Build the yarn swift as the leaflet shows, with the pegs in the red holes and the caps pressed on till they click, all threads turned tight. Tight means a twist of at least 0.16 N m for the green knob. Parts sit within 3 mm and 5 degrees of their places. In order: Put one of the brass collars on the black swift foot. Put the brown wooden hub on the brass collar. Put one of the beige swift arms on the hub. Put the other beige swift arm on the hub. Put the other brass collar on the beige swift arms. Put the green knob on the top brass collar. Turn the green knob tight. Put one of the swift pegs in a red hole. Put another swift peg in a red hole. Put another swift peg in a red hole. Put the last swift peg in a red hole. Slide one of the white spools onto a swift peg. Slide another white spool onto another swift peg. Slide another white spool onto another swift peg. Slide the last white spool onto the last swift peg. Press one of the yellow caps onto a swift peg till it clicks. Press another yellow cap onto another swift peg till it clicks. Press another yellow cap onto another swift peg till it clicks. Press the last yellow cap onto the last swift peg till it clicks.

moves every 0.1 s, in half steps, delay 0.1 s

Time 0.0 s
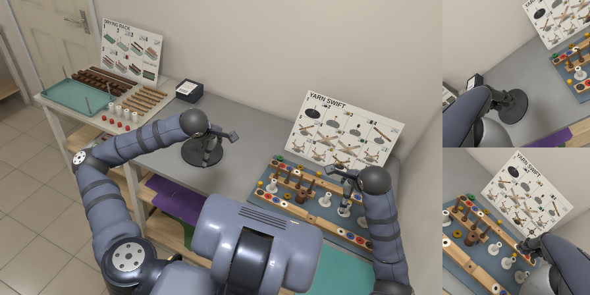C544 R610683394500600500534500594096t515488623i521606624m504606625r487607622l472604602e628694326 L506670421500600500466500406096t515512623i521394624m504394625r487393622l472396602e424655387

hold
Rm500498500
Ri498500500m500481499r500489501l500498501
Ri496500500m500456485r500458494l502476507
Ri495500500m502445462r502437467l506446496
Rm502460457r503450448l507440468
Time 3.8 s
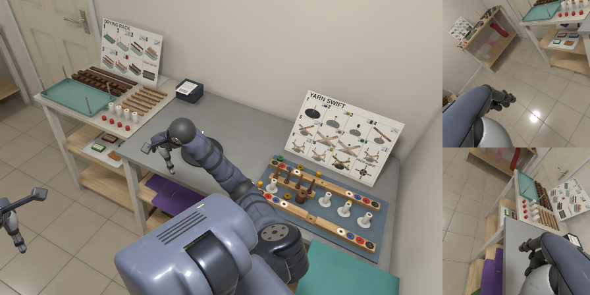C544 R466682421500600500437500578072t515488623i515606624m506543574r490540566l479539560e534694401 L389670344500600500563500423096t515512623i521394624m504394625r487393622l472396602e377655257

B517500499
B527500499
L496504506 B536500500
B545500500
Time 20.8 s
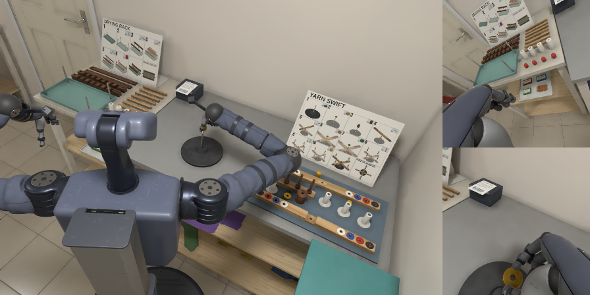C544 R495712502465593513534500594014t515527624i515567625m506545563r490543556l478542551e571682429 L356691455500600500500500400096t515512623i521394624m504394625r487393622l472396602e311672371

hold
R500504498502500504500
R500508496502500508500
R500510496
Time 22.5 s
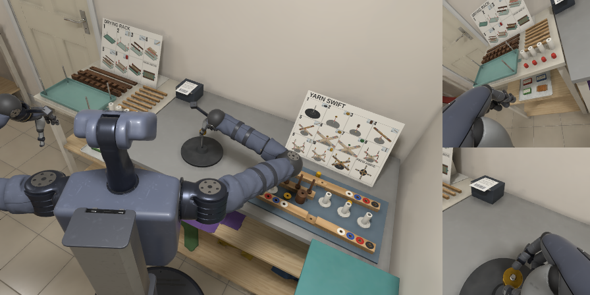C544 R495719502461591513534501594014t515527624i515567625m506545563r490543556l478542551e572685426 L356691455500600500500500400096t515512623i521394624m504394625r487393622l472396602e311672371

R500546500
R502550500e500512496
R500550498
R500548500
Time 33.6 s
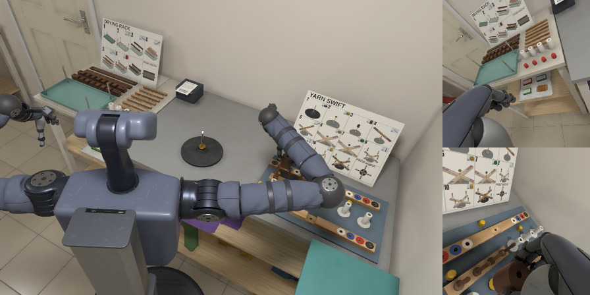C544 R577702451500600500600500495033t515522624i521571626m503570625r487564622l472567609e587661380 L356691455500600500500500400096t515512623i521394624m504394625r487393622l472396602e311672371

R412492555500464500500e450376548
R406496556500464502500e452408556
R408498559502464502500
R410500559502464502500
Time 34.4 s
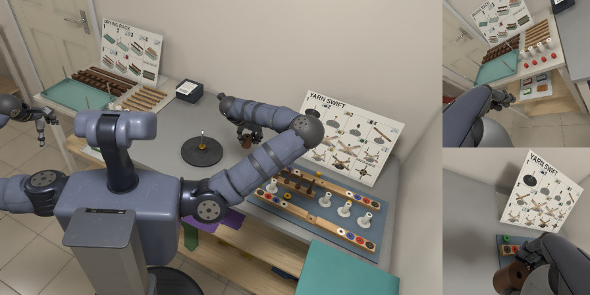C544 R538701475500600499588500547033t515522624i521571626m503570625r487564622l472567609e568629404 L356691455500600500500500400096t515512623i521394624m504394625r487393622l472396602e311672371

R410498557502464500500e462498561
R410498557502464500500e476522565
R416498555502464502500e478524559
R422498553502464502500e478524553
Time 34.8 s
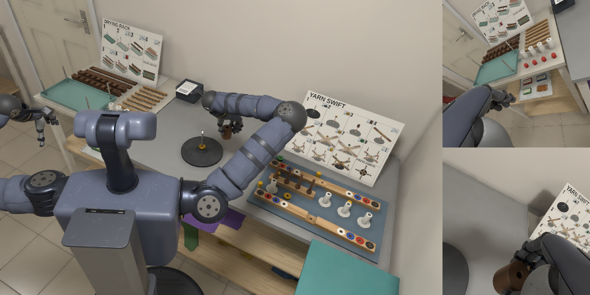C544 R518701487501600499572500569033t515522624i521571626m503570625r487564622l472567609e560629418 L356691455500600500500500400096t515512623i521394624m504394625r487393622l472396602e311672371

R430500547502462500500e480522543
R438502542502464500500e481514533
R445504538502472500500
R449508534502484502500
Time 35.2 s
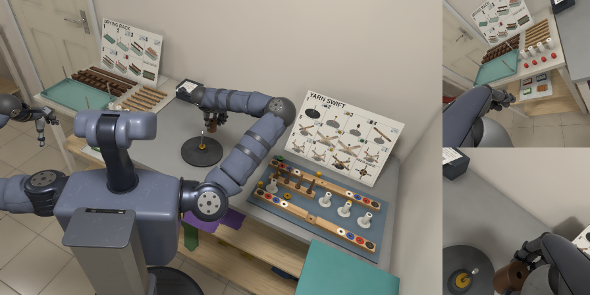C544 R504702496501600499553501585033t515522624i521571626m503570625r487564622l472567609e554633429 L356691455500600500500500400096t515512623i521394624m504394625r487393622l472396602e311672371

R459514526502492502500
R473518519
R488512510
R498506502
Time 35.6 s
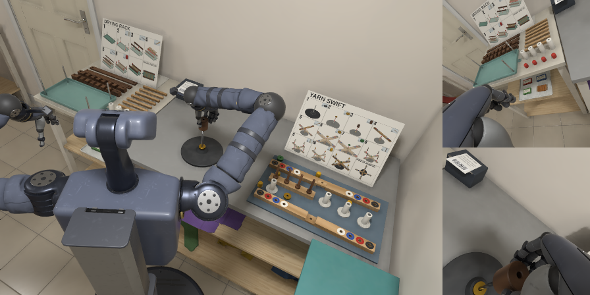C544 R495706502500600499546501589033t515522624i521571626m503570625r487564622l472567609e548634435 L356691455500600500500500400096t515512623i521394624m504394625r487393622l472396602e311672371

hold
hold
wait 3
R498502500t500516496i499488497m501494498
R498506500
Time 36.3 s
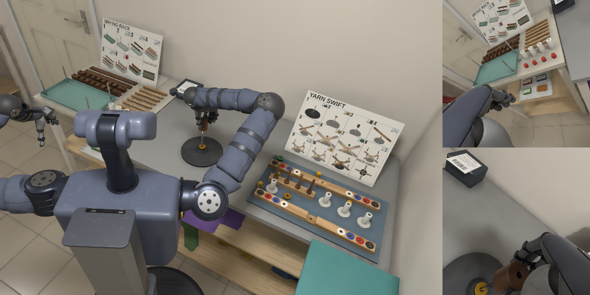C544 R495706502500600500547500589033t515522624i521571626m503570625r487564622l472567609e547634435 L356691455500600500500500400096t515512623i521394624m504394625r487393622l472396602e311672371

R500510500e504510504
R502510500
R502510500
R502510500
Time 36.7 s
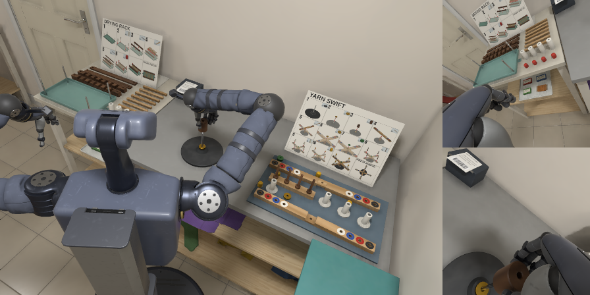C544 R495708502500600500547500589033t514522624i520570626m504570625r487564622l472567609e547635436 L356691455500600500500500400096t515512623i521394624m504394625r487393622l472396602e311672371

R502510500
R500508500
hold
hold
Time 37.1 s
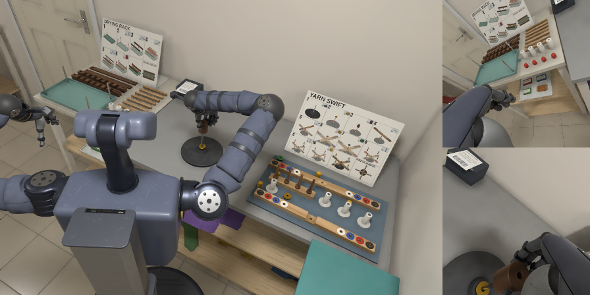C544 R495710502500600500547500589033t514522624i520570626m504570625r487564622l472567609e547636437 L356691455500600500500500400096t515512623i521394624m504394625r487393622l472396602e311672371

hold
R500508500
R500520500
R500536500
R500548500e501526516
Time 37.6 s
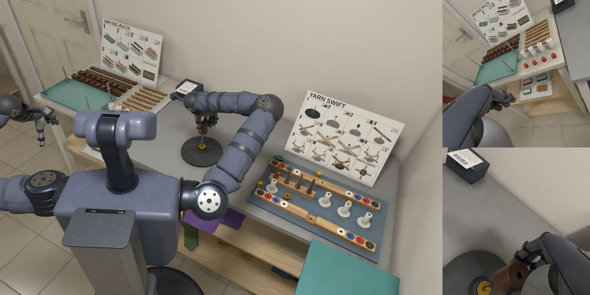C544 R495712502500600500547500589033t514522624i520570626m504570625r487564622l472567609e547637437 L356691455500600500500500400096t515512623i521394624m504394625r487393622l472396602e311672371

R500554500e505534518
R502556500e503534518
R500554500e503534516
R500550500e501532514
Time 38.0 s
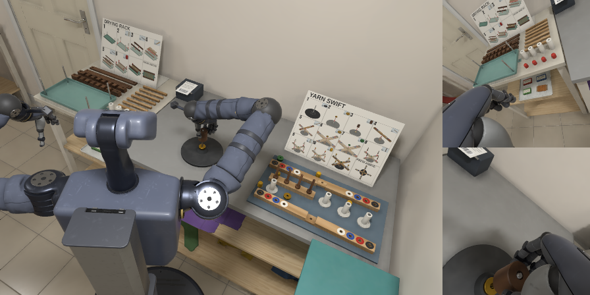C544 R495722502500600499546501589033t514522624i520570626m504569625r487564622l472567609e547643441 L356691455500600500500500400096t515512623i521394624m504394625r487393622l472396602e311672371

R500538500e502524510
R500524500t501512497i500492498m501496498e502516506
R500512500t500504499i500497499m500499499
Rt500499500i500501500m500501500r500501500l500501500
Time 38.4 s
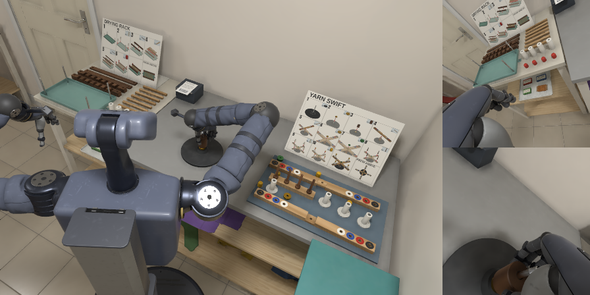C544 R495732502500600499546501589033t514521624i521570626m504569625r487564622l472567609e547649444 L356691455500600500500500400096t515512623i521394624m504394625r487393622l472396602e311672371

Rt500498500i500502500m500502500r500503500l500503500
Rt500497500i500503500m500503500r500504500l500504500
Rt500496500i500504500m500504500r500505500l500505500
Rt500492500i500510500m500510500r500512500l500515500
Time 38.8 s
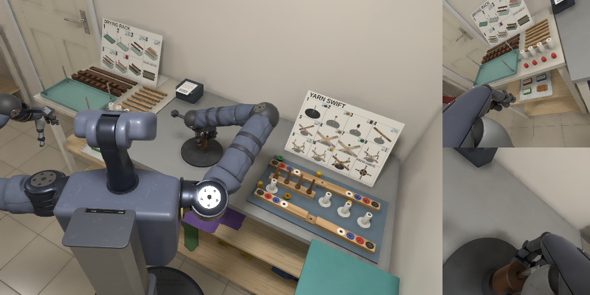C544 R495732502500600500547500589038t514519624i521572626m504571625r487566622l472568609e547649444 L356691455500600500500500400096t515512623i521394624m504394625r487393622l472396602e311672371

Rt501494500r500512500
Rm500506500r500511500
Rr500505500
hold
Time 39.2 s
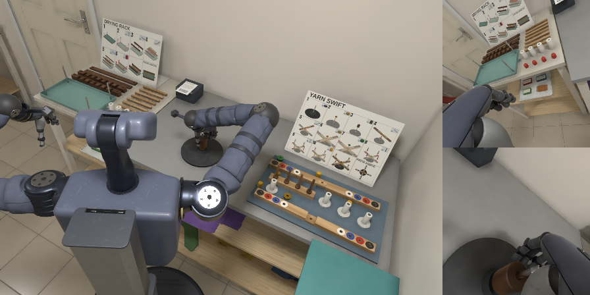C544 R495732502500600500547500589055t515512624i521582625m504581625r487580622l472584609e547649444 L356691455500600500500500400096t515512623i521394624m504394625r487393622l472396602e311672371

R502488498
R504474496
R517456487
R535444475t500502500r500499500l501499500
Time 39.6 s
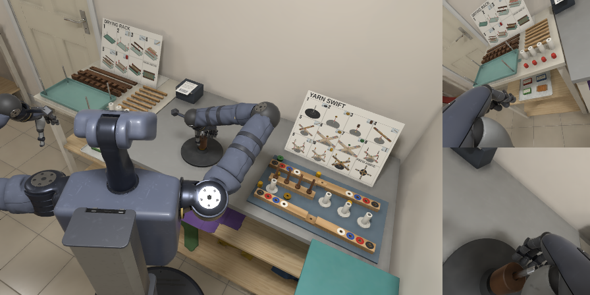C544 R495730502500600500547500588055t515511624i521582625m504582625r487582622l472584609e548648443 L356691455500600500500500400096t515512623i521394624m504394625r487393622l472396602e311672371

R560448458t500506500i500497500m500499500
R578460445t500501500i500498500
R586476437
R591486435500502500500e578508407
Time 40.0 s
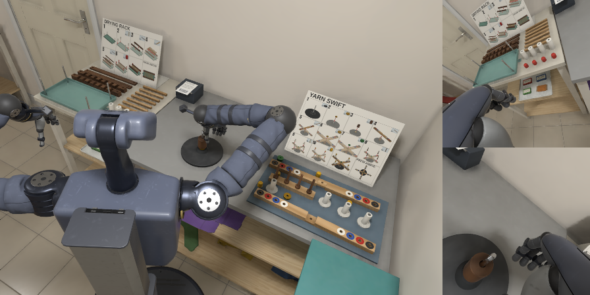C544 R504720495500600500547500589051t515515624i521581625m504581625r487581622l473583609e560643430 L356691455500600500500500400096t515512623i521394624m504394625r487393622l472396602e311672371

R590494437e574520403
R588498437
R589504435
R591504433
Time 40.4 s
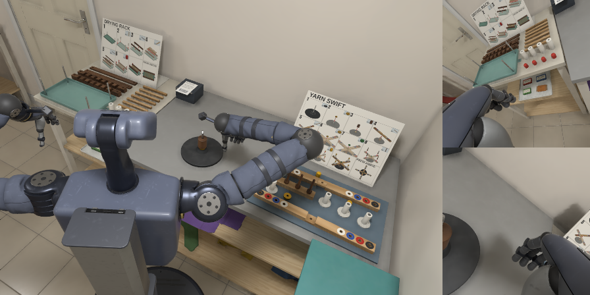C544 R526717480499600501547500588052t515513624i521580625m504581625r487581622l473583609e577649409 L356691455500600500500500400096t515512623i521394624m504394625r487393622l472396602e311672371

R589504433
R587504435
R587504435e502674392
R587506433e478656399
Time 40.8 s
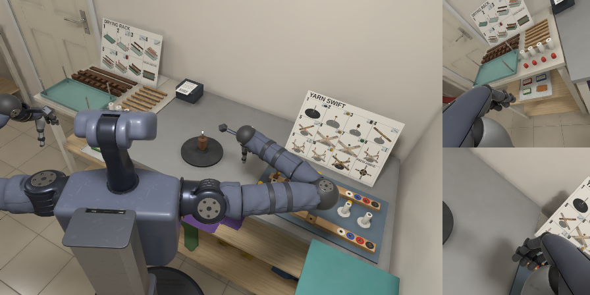C544 R546718466499600501547500588052t515513624i521580625m504581625r487581622l473583609e588677383 L356691455500600500500500400096t515512623i521394624m504394625r487393622l472396602e311672371

R589506431498502498500e464624407
R589504429e455598416
R591502429498502498500
R591502429
